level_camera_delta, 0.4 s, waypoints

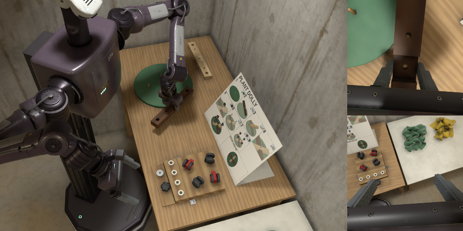R -86 948 485, 65 76 0, 4 -3 -100, 110. L 39 1321 1095, 14 97 18, 80 -1 -60, 44. Base. Camera 1393, 3 79 62, 100 -3 0

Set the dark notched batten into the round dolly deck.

R500500501500500500500 L493481593500445502490 B500500500
